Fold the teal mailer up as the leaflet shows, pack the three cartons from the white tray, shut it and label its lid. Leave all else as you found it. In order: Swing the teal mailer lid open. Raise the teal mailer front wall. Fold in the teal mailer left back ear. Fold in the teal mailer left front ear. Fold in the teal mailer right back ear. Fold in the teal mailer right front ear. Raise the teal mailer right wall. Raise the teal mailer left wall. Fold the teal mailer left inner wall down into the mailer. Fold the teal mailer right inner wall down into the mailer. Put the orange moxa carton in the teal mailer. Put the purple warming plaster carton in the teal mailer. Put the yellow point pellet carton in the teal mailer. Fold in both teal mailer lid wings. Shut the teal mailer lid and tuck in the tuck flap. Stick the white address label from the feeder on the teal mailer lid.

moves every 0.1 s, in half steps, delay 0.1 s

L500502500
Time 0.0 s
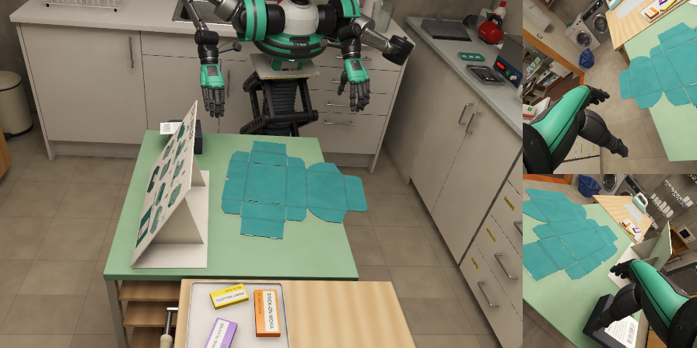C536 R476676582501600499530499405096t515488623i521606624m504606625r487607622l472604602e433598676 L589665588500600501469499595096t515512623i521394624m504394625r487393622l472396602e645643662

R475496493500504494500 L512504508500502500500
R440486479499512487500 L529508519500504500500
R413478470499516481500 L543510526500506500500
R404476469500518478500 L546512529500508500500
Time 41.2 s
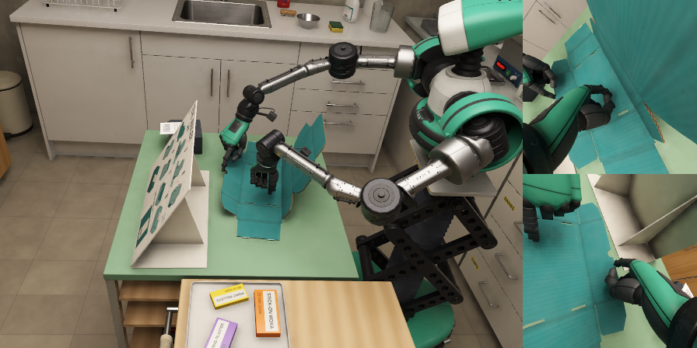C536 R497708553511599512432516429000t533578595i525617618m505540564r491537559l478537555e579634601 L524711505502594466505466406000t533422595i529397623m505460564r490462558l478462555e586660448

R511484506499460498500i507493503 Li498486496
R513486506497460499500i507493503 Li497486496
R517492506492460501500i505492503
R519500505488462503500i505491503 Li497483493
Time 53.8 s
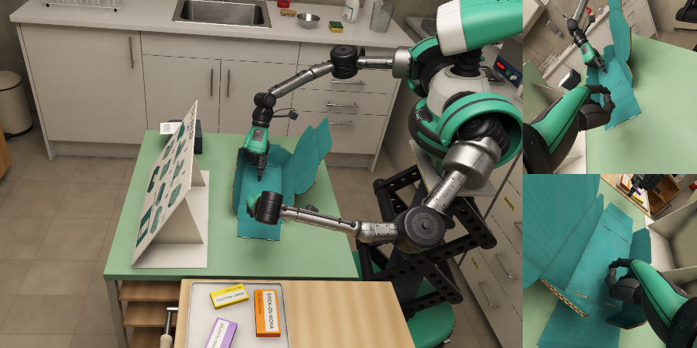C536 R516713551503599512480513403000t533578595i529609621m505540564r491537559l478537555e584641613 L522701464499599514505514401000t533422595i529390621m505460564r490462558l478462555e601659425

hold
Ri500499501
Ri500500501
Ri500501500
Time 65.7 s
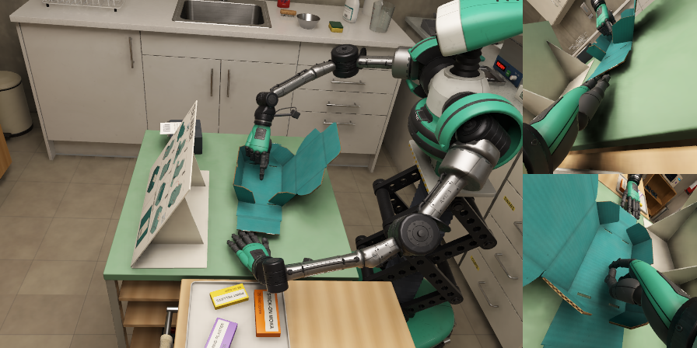C536 R518713552503599510480510403000t533578595i529610621m505540564r491537559l478537555e586642616 L517729449491596526533527410029t556396574i527357597m504347602r482355598l460377585e603667430

R503514501 L521484532494520500500m501500500
L521482530495520498500
L522480528495520498500
L523480530495520498500i500499499
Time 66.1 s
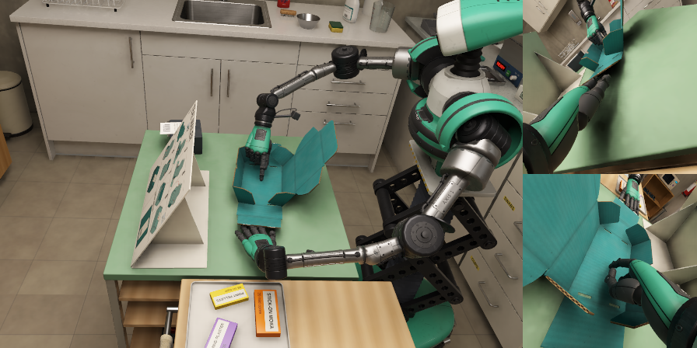C536 R518714552502600508480508402000t533578595i529610621m505540564r491537559l478537555e586642617 L521726455494597523522524405029t556396574i527357597m505347603r482355598l460377585e605667428

Ri499499500 L516480535497520499500
L507482540502518499500m500499499
L497480546504514500500
Ri499499501 L495480552504510500500m500498498
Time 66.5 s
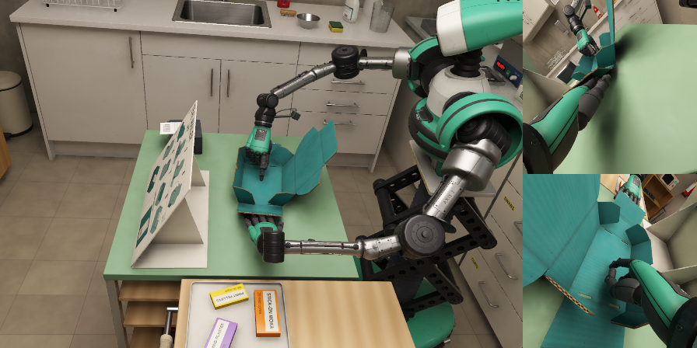C536 R518714552502600508480508402000t533578595i529610621m505540564r491537559l478537555e586642617 L524721461498598522509522403029t556396574i527356596m504348603r482355598l460377585e605667428

L495480553504506500500m500497497e488496509
Ri499499501 L498484555502504499500
L499488556m501497497
L501496556m501500500
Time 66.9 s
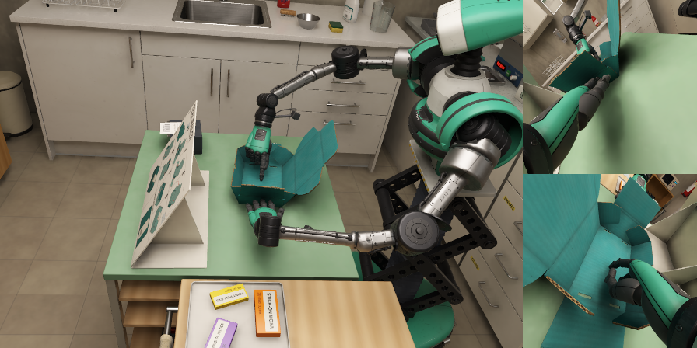C536 R518714552502600508480508402000t533578595i529610621m505540564r491537559l478537555e586642617 L524717472499597524504524403029t556396574i527356596m504347604r482355598l460377585e603666430

L501500534m501501500
L499502513m500502501
L499504503m501496494
Lm500495492
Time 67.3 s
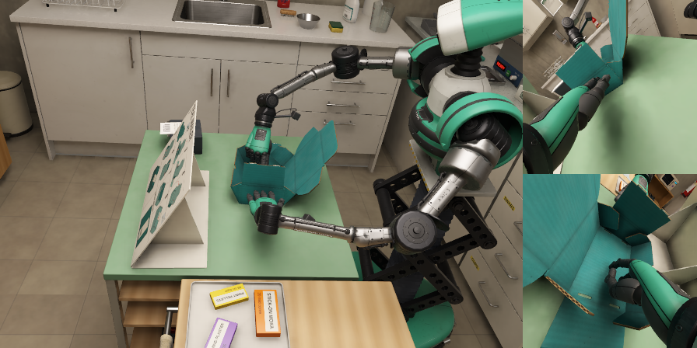C536 R518714552502600507480508402000t533578595i529610621m505540564r491537559l478537555e586642617 L524716479499597524504524403028t556396574i527356596m504349606r482355598l460377585e602668432

Lm500494491
Lm501494491
L500504494m501495490
L498508458496498500500
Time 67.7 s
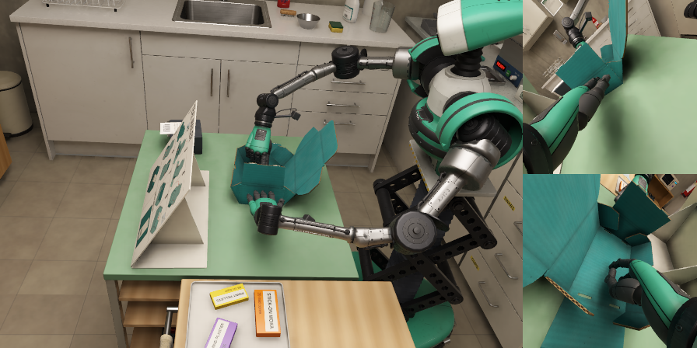C536 R518714552502600507480508402000t533578595i528609622m505540564r491537559l478537555e586642617 L524716479499597525504525403029t556396574i527356596m504349605r482355598l460377585e602668432

Ri500500501 L498508415491498499500m501496491
Ri500499500 L498502387489496500500m500494490
R500506500i500499500 L498488387489496500500m500499499
R500470504503502501500 L499464399488496498500m499502506
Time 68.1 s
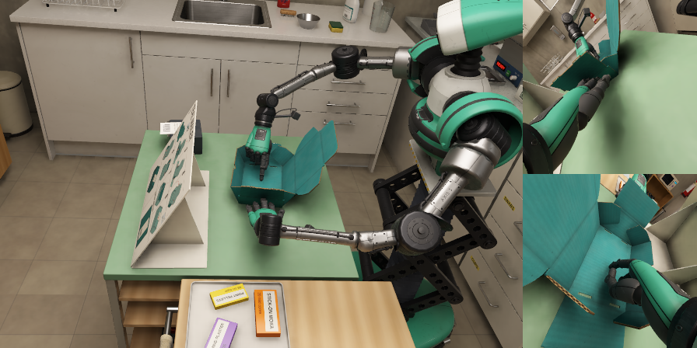C536 R518714552502600507480508402000t533578595i529610622m505540564r491537559l478537555e586642617 L524717465499598520506520402031t556396574i527356596m505343594r482355598l460377585e603665429

R500428511498502501500 L500436420488496498500m499504509
R497398519494502502500e510454535 L504408455488496498500
R500402528494500502500e511456534 L506390487489496500500m500502503e508458467
R496428555494500500500e522472539 L507386501491496499500e504458473
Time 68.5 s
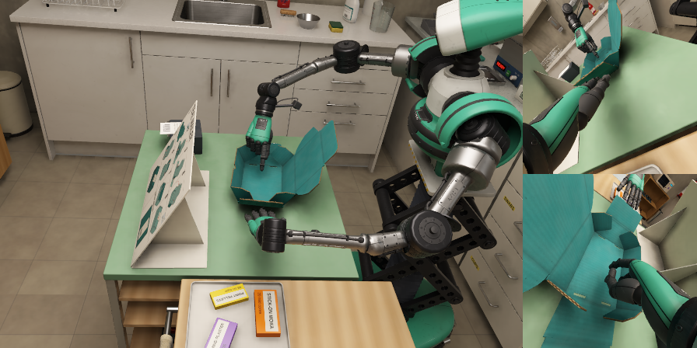C536 R518702554501600506479506402000t533578595i529610621m505540564r491537559l478537555e588637621 L524705448499599513509513401030t556396574i527356596m504345601r482355598l460377585e605659422

R493460585492502501500e530490542 L504392505491496499500e499460481
R490486605492502501500e532502543 L501432504
R490500610492502501500e532508537
R488510610492502501500e526512528
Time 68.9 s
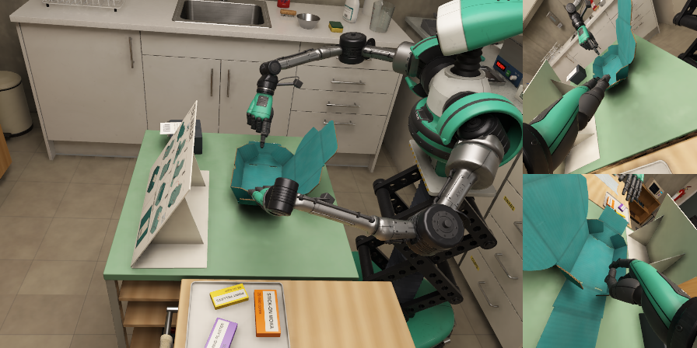C536 R517691569500600500478500402000t533578595i529610621m505540564r491537559l478537555e593633630 L525684449498600507511507401030t556396574i527356596m504346602r482355598l460377585e605651418

R487514608492502501500 L500502500
R487522608494502500500
R487528608494502500500
R486530607492500501500
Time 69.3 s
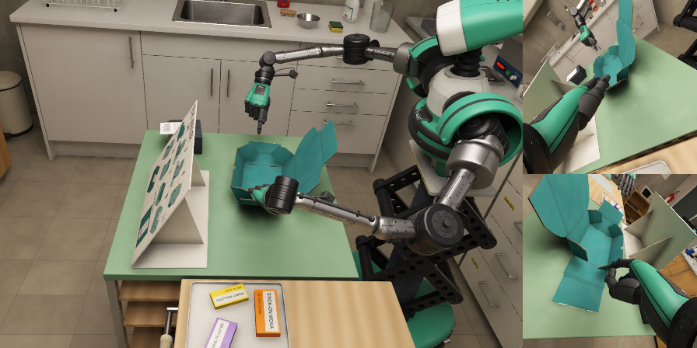C536 R514693588499600495477495403000t533578595i529610621m505540564r491537559l478537555e598637635 L525684449499600507511507401030t556396574i527356596m504346602r482355598l460377585e605651418

R488530600493500503500
R491520564
hold
R501502502502500499500
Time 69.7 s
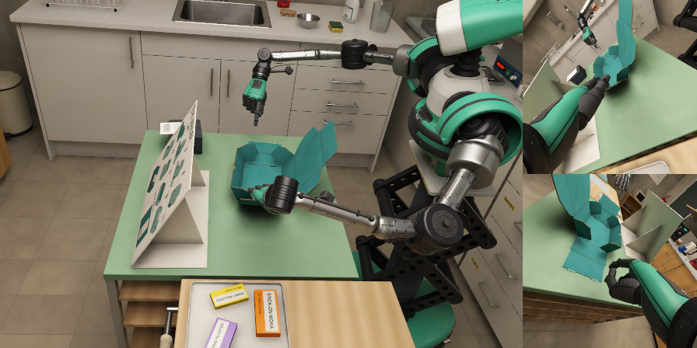C536 R511699610497599489477489403000t533578595i529610621m505540564r491537559l478537555e596640632 L525684449499600507511507401030t556396574i527356596m504346602r482355598l460377585e605651418

R502500499
hold
hold
R498500501
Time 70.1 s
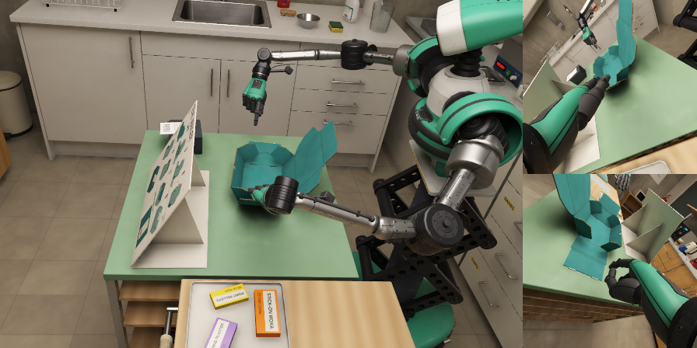C536 R511699610498599490477489403000t533578595i529610621m505540564r491537559l478537555e596640632 L525684449499600507511507401030t556396574i527356596m504346602r482355598l460377585e605651418

L503500501
hold
R499500498
hold
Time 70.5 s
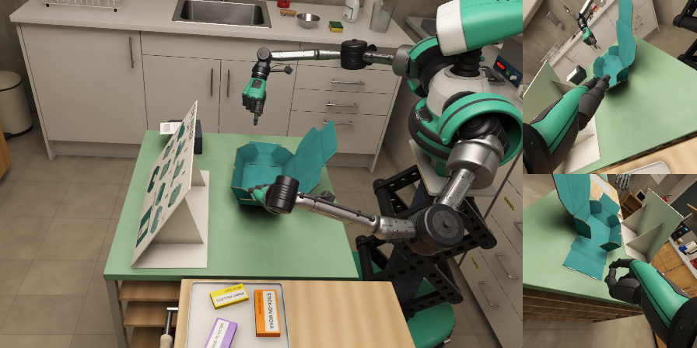C536 R511698610498599490477490403000t533578595i529610621m505540564r491537559l478537555e596640632 L525684449499600507511507401030t556396574i527356596m504346602r482355598l460377585e605651418

hold
Lt500500501i500502502m500502502
Lt500505507i501508509m500527519r501508508l500502502
Lt496512514i502520517m500581520r503555524l502524516
Lt488518516i502525519m501606479r507598500l511567513
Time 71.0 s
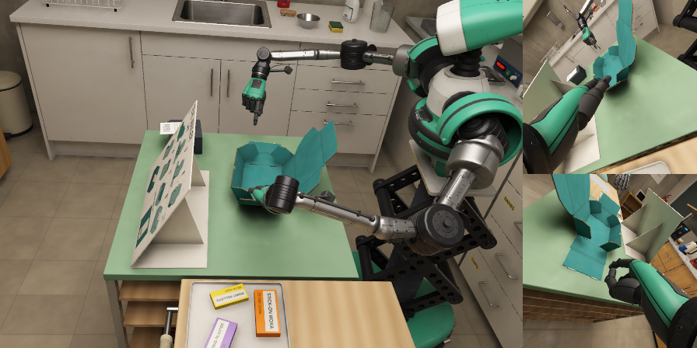C536 R511698610498599490477490403000t533578595i529610621m505540564r491537559l478537555e596640631 L525684449499600507511507401021t556399579i527361602m504365616r483362604l460379587e605651418

Lt477519512i502518512m501578442r507590455l517580478
Lt482513506i501510506m501530449r501548442l512555453
Lt490504500i500509504r500508463l508517459
Lt499503501i499507503m500500493r501500487
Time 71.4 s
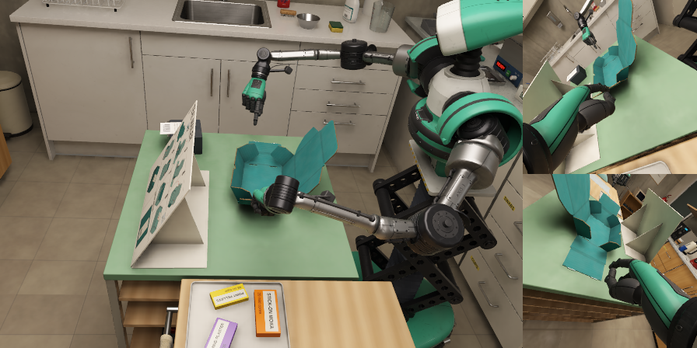C536 R511698610498599490477490403000t533578595i529610621m505540564r491537559l478537555e596640631 L525684449499600507511507401000t533419594i530384619m505460570r489463567l477464564e605651418

Lt500503502m500499495r501500494l501499495
Rt501501500i500502499m500500501 Lt500503501r501500498
Rt510504499i500509496m500497515r500497504l500500501 Lr500500499
Rt518513494i499523486m500520551r499503533l500499517
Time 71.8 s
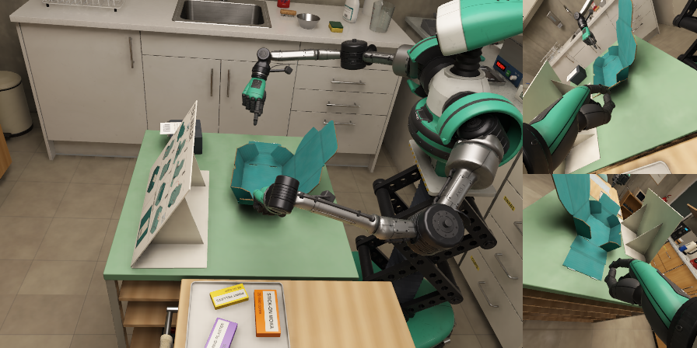C536 R511698610498599490477490403000t534579595i529611621m505540565r491537559l478537555e596640631 L525684449499600507511507401000t533421594i529390621m505460564r490463559l478463555e605651418

Rt519519487i498525483m499575558r495543561l493520544
Rt513520481i498523481m499608523r492601538l483565542
Rt505515482m499585490r493602502l480579515
Rt499508491i500505494l486562486
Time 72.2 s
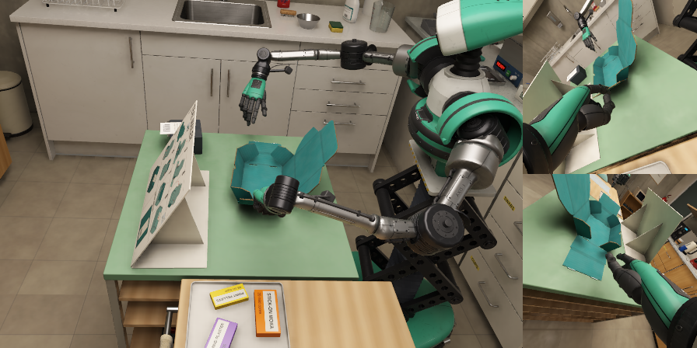C536 R511698610498599490477490403020t557599580i527641600m504628621r484607621l466578606e596640631 L525684449499600507511507401000t533422594i529390621m505459564r490463559l478463555e605651418

Ri500502497m500511491l498523487
Rt499500502i500500499m500508492r500505494l502508493
R515516516498508501500t499500501l502504495e520500522 L496494521497500499500
R538544541494520502500e555510551 L490484560490498497500
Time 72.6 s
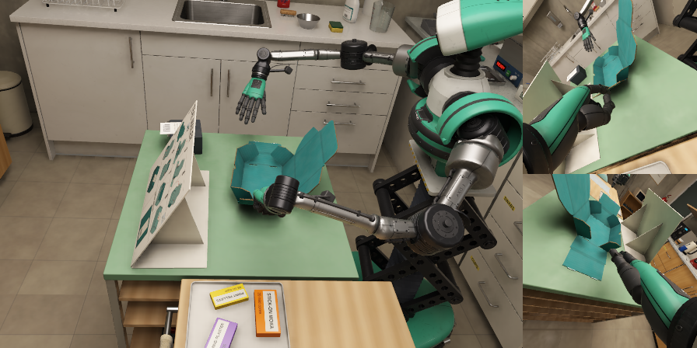C536 R511698610498599490477489403028t556604574i527643597m504650606r482643599l460619590e596640631 L525684449499600507511507401000t533422594i529390621m505459564r490463559l478463555e605651418

R556568559491528504500t498501500e577524564 L485474592486498497500
R559582561489528504500t499501499l500501499e575530552 L484472605484498498500
R542592541487522505500e548536524 L483472604485496500500
R519604514485512506500e509550486 L486476600485496500500
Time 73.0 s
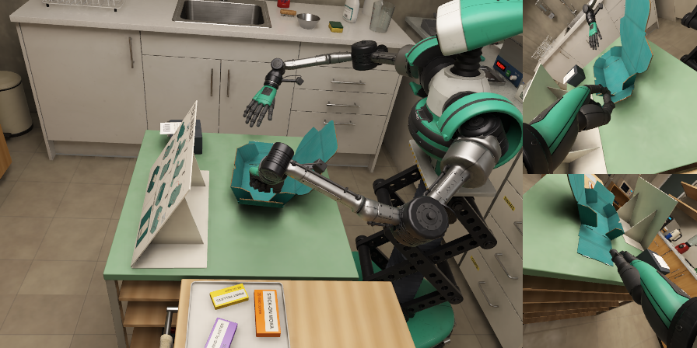C536 R521712621493598484460483410029t555604574i527643597m504653602r482645597l460623585e608644642 L522679467501600497513497401000t533422594i529390621m505459564r490463559l478463554e599651423

R505588496490504506500t499500500 L494480599487498499500
R500548496 L508486600
R500514500t501499500 L524494598
L538498595
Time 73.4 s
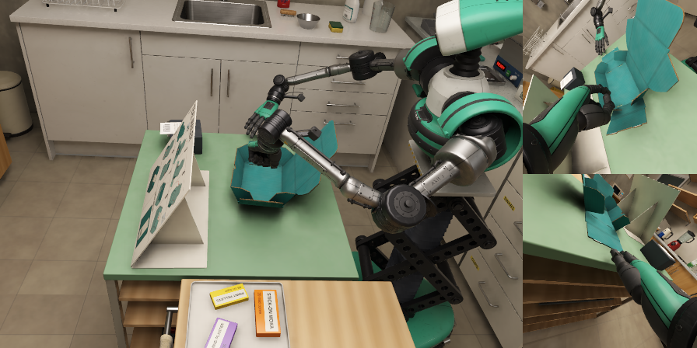C536 R522726621489597478457476413028t554605574i527643597m504653602r482645597l460623585e609652639 L520675485502599490514489402000t533422594i529390621m505459564r490463559l478463554e590650432

L554500582
L573500564
R500500500 L588502538
L597500517
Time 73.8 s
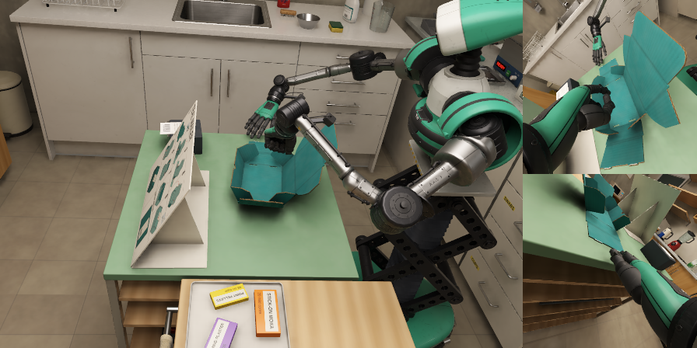C536 R522726621489597478457476413029t555604574i527643597m504653602r482645597l460623585e609652639 L533674503501599489514489402000t533422594i529390621m505459564r490463559l478463554e590654434

L604500506
L604498502e544498453
L591506500
L566516499
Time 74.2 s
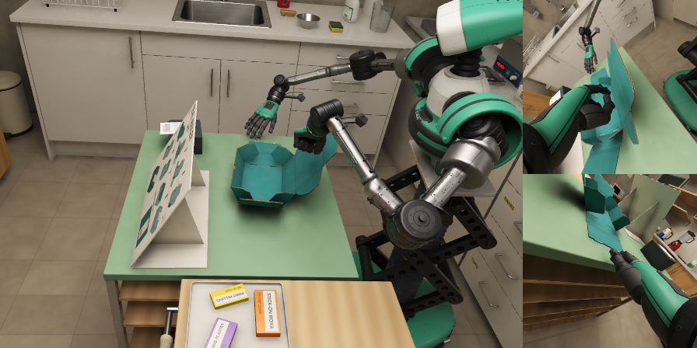C536 R522726621489597478457476413029t555604574i527643597m504653602r482645597l460623585e609652639 L554674505501599490514490402000t533422594i529390621m505459564r490463559l478463554e599655426

L549524498
L542528498
L540530497499500498500
L540532497
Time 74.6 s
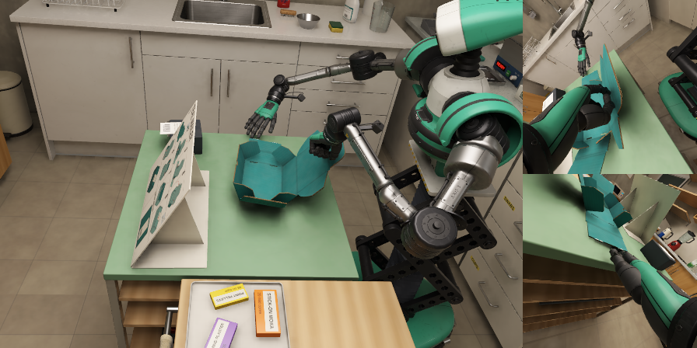C536 R522726621489597479457476413029t555604574i527643597m504653602r482645597l460623585e609652639 L564679505501599490514490402000t533422594i529390621m505459564r490463559l478463554e605656420

R499502492498498501500 L530526499
R497504475496496501500 L515514500
R495508461496496501500
R493508455496496501500 L499502498
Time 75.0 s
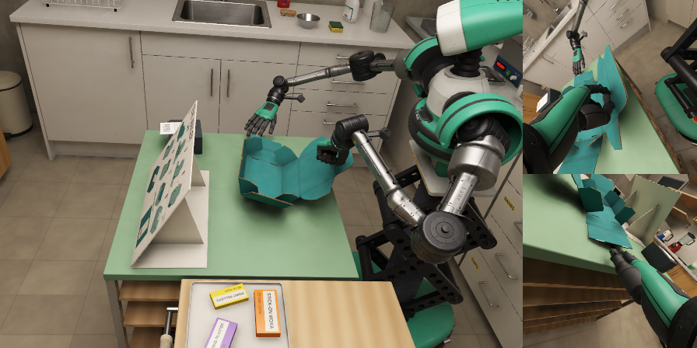C536 R522726619489597477459475413029t555604574i527643597m504653602r482645597l460623585e608653638 L569682505502599489514489402000t533422594i529390621m505459564r490463559l478463554e610656417

R495506465496496501500 L478496500
R497502482 L441484502
L410482506
L397492511
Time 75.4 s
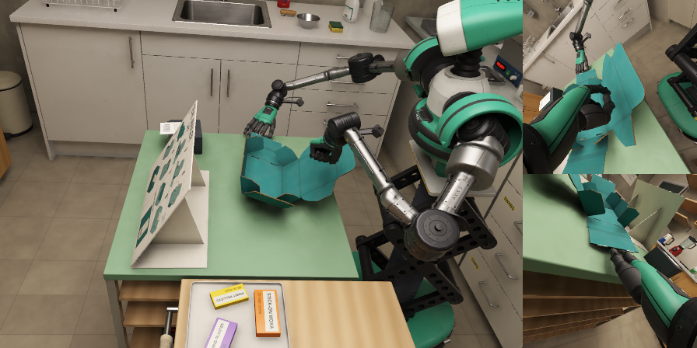C536 R521727612489596475461472412029t555604574i527643597m504653602r482645597l460623585e608654637 L562680505502599490514490402000t533422594i529390621m505459564r490463559l478463554e607657420

L399512517
L407532520
L412548522
L412554522
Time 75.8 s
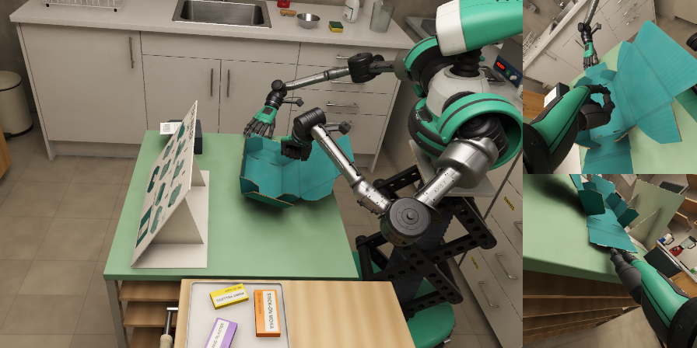C536 R521727612489596475461472412029t555604574i527643597m504653602r482645597l460623585e608654637 L541684508503599489514489402000t533422594i529390621m505459564r490463559l478463554e596658430

L413556524
L415560523
L428570520
L451584513
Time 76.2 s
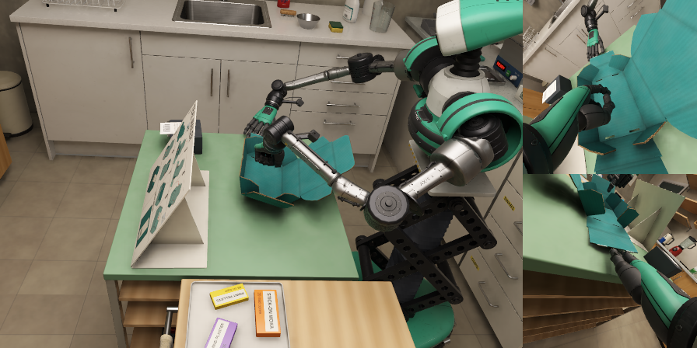C536 R521727612489596475461473412029t555604574i527643597m504653602r482645597l460623585e608654637 L524695513503599490514489402000t533422594i529390621m505459564r490463559l478463554e588660443

L472584505
L489570500
L498558501
L500550500
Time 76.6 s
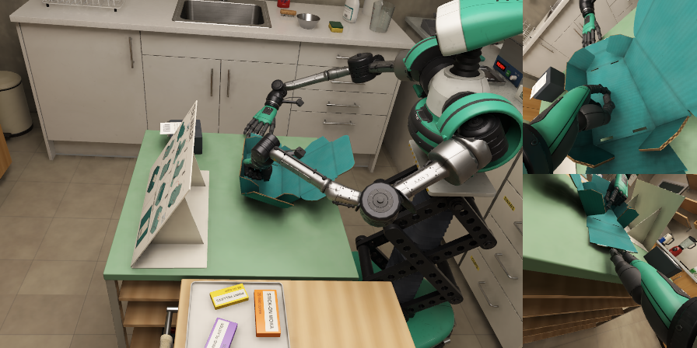C536 R521727612489596475461472412029t555604574i527643597m504653602r482645597l460623585e608654637 L519711514503599490514489402000t533422594i529390621m505459564r490463559l478463554e587663450

R505498491500496500500 L500540500
R512490480502488499500 L502522499
R516484470506482498500i500501500
R519480467506480498500
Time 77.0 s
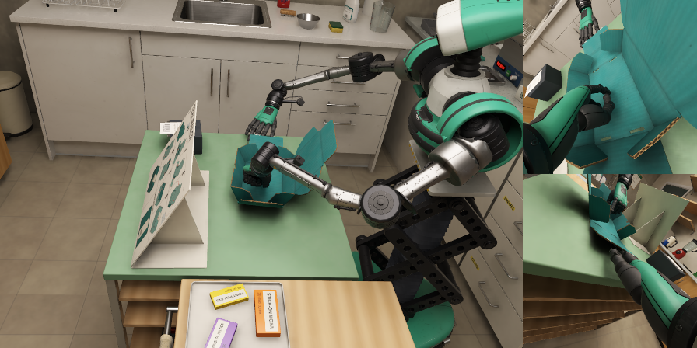C536 R522726609490596475465474410029t555604574i527643597m504653602r482645597l460623585e608654638 L519716514502600491514491401000t533422594i529390621m505459564r490463559l478463554e588666451

R519480467506480498500
R520480470506480498500 Li500501501
R517480467504480499500m501501499e495482504
R511480463500482500500e488486498
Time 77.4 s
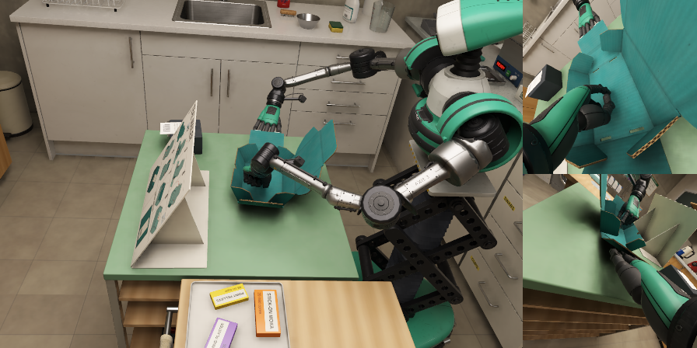C536 R527722603495598479478478405029t555604574i527644597m504652603r482645597l460623585e608651639 L519716514502600491514491401000t533422594i529390621m505459564r490463559l478463554e588666450

R500480457496484500500e483494490
R493482451494486500500m501502498
R491482450496490500500
R492480447m501503497
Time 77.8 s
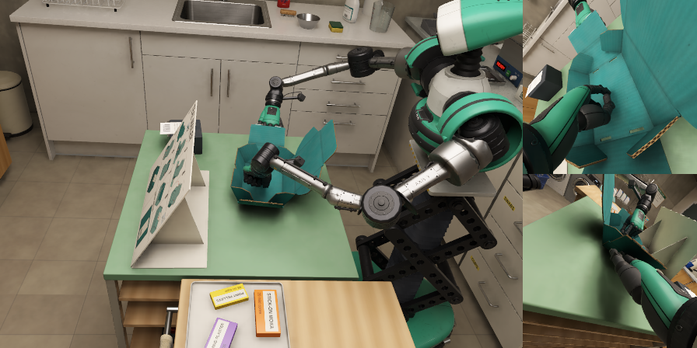C536 R527717594497597476488476404029t555604574i527644597m504652604r482645597l460623585e606649638 L519716514502600492514491401000t533422594i529390622m505459564r490463559l478463554e588666450

R494484457500498500500
R497492477
Rm500503496
Rm500503496
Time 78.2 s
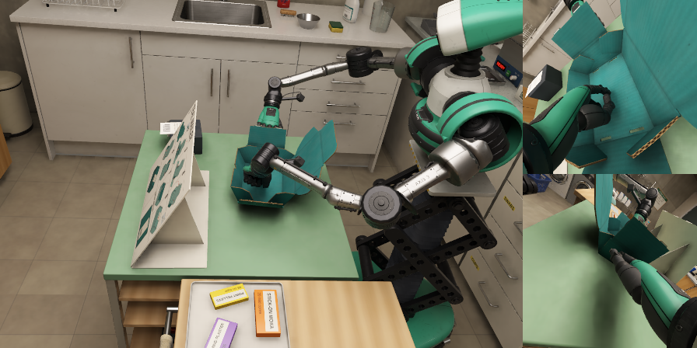C536 R526715587498597476490476403029t555604574i527644597m505652604r482645597l460623585e604649637 L519716514502600492514491401000t533422594i529390622m505459564r490463559l478463554e588666450

hold
Rm500503496 Li500500499
hold
R505504517502506499500m500503496 Li500501500
R516508550507518497500 Li500502501
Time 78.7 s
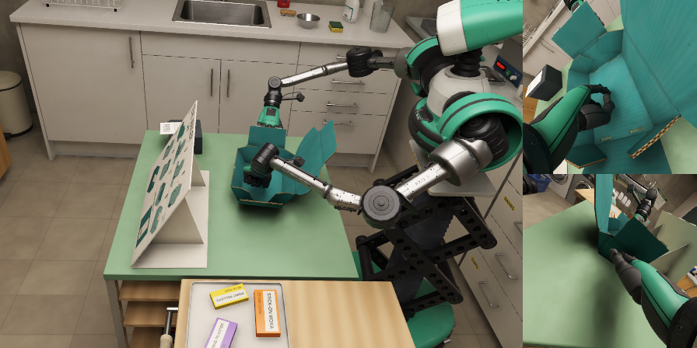C536 R526715587498597476490476403029t555604574i527644597m505653603r482645597l460623585e604649637 L519716514502600491514491401000t533422594i529389621m505459564r490463559l478463554e588666450

R525506578511526496500m500503496
R526498587513530495500m500502498e553470546
R521488584513530495500m499500500e549464541
R517480581513530495500m500498503e546464535
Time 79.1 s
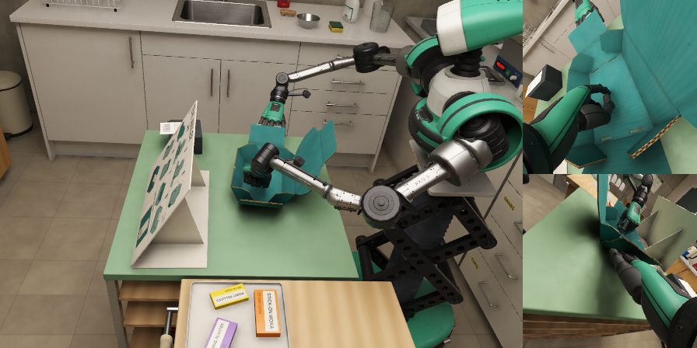C536 R530715601497599483474483405031t555604574i527644597m505656599r482645597l460623585e613645644 L519716514502600491514491401000t533422594i529390621m505459564r490463559l478463554e588666450

R512466568513530495500
R504442548513530495500m500498502
R495422530513530495500
R491412521513530495500 Li499502501
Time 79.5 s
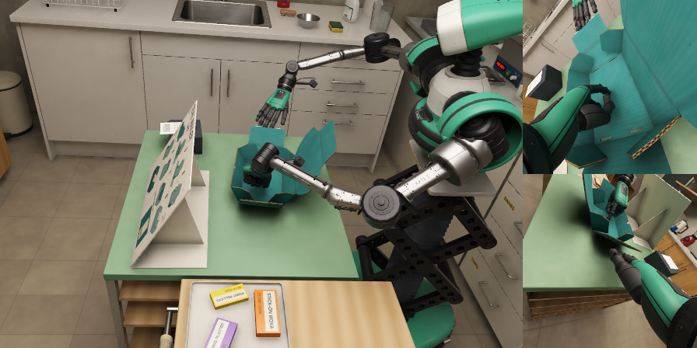C536 R533708615498600493453493412030t555604574i527644597m505654602r482645597l460623585e622638651 L519716514502600491514491401000t533422594i529390621m505459564r490463559l478463554e588666450

R492428512509522496500
R496464506505512496500
hold
R498502501500500500500 L500510500
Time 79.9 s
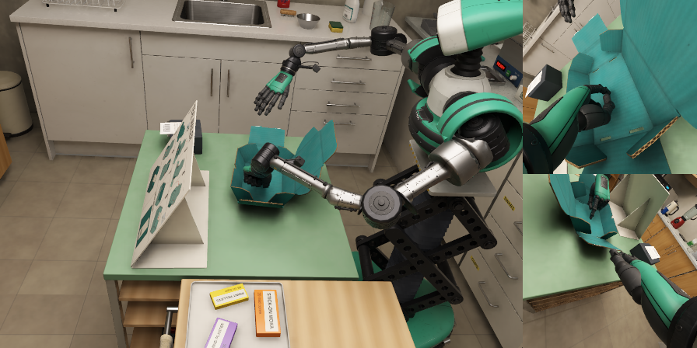C536 R532694618499600500440499420030t555604574i527644597m504653602r482645597l460623585e625632653 L519716514502600491514491401000t533422594i529390621m505459564r490463559l478463554e588666450

hold
Li500502501
Rt503498501i500498501
Rt519481511i498490510m500494506r500498503
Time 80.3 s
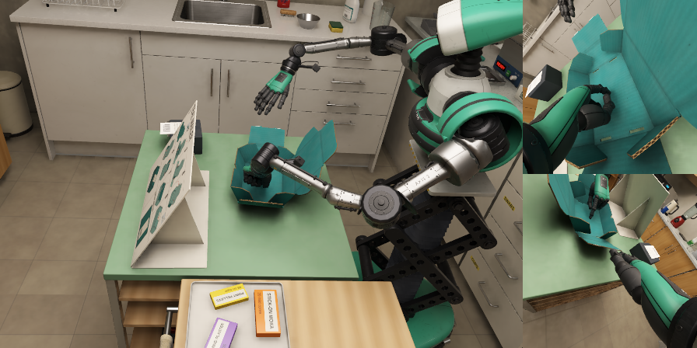C536 R532693618500600500440500420030t555604574i527644597m504653602r482645597l460623585e625632653 L519716514502600491514491401000t533422594i529390621m505459564r490463559l478463554e588666450

Rt522453530i496478519m500481516r502491510l502497504
Rt500426543i495470522m500464521r503482515l505493509
Rt456411539i497478514m500467514r504477516l509486514
Rt445430521i498483508m500475507r503473514l509485513 Li499502501
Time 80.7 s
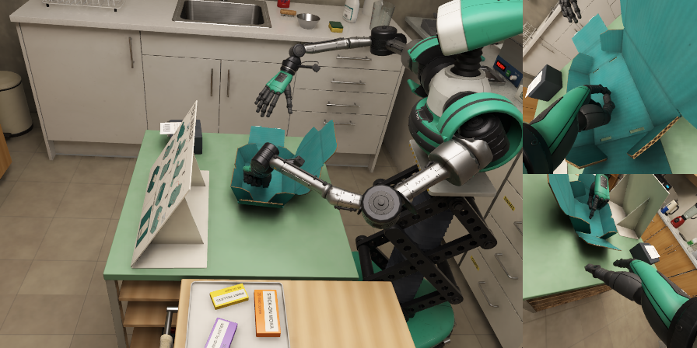C536 R532693618500600500440500420052t577560603i523622616m504632618r484635607l463620589e625632653 L519716514502600492514491401000t533422594i529390621m505459564r490463559l478463554e588666450

Rt459461504m500488502l506490508
Rt483482497r501489504l503495504
Rt490493498
R486504493494510496500t493505500i500497500m499493500r500493501l501496503
